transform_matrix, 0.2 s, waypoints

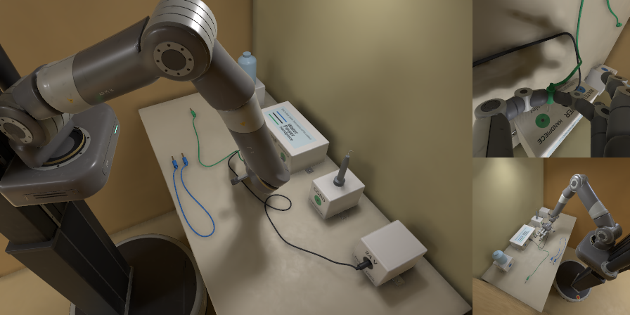R 564 128 58, 3 73 -68, -29 66 70, 6, tips 0 -17 158, 30 92 177, 0 13 160, -30 93 177. Base. Camera 441 -551 816, 5 69 -72, 99 -11 -3
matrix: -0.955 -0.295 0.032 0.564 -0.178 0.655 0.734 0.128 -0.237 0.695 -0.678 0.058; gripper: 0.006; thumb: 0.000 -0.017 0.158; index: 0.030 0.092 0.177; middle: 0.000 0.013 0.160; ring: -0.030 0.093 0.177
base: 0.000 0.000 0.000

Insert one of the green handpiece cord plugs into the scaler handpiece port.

matrix: -0.972 -0.235 0.010 0.585 -0.151 0.658 0.738 0.135 -0.180 0.716 -0.675 0.052; gripper: 0.000; thumb: 0.000 0.003 0.144; index: 0.030 0.094 0.176; middle: 0.000 -0.018 0.139
